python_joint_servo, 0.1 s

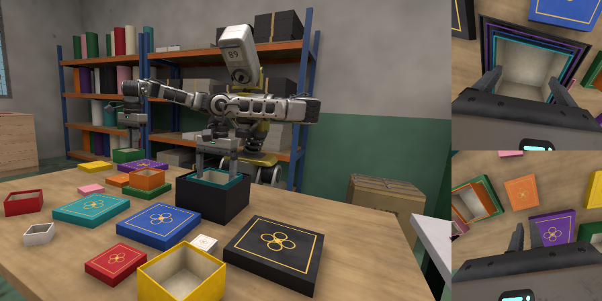R joints 107 44 -109 85 -77 84 -142, 509 -250 938, 1 0 -100, 0 -100 0, 14. L joints 88 26 -88 73 88 -91 47, 539 140 895, 0 0 -100, 1 -100 0, 98. Torso joints 355. Base. Camera 1082 462 1097, -87 -46 -19, -48 87 5
right.servo_j([1.869, 0.760, -1.898, 1.477, -1.346, 1.468, -2.472])
right.gripper.move(0.014)
left.servo_j([1.540, 0.455, -1.536, 1.271, 1.534, -1.583, 0.824])
left.gripper.move(0.098)
torso.move(0.355)
base.move(0.000, 0.000, 0.000)

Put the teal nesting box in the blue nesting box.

right.servo_j([1.872, 0.760, -1.897, 1.477, -1.345, 1.471, -2.472])
left.servo_j([1.533, 0.455, -1.560, 1.271, 1.536, -1.554, 0.824])
left.gripper.move(0.101)
torso.move(0.353)
